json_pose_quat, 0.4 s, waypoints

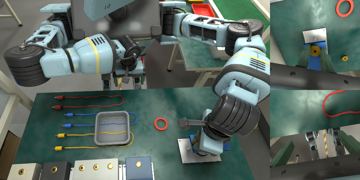R 305 33 47, 0 1 -100, 0 -100 -1, 110. L 623 227 131, 0 -1 -100, -91 42 -1, 24. Base. Camera 739 -3 644, -55 8 -83, 11 99 2
{"right": {"position": [0.305, 0.033, 0.047], "rotation": [0.004, -1.000, 0.001, 0.002], "gripper": 0.110}, "left": {"position": [0.623, 0.227, 0.131], "rotation": [0.002, 0.537, -0.844, 0.004], "gripper": 0.024}, "base": [0.000, 0.000, 0.000]}

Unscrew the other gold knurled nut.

{"left": {"position": [0.622, 0.226, 0.131], "rotation": [0.004, 0.831, -0.557, 0.003], "gripper": 0.039}}
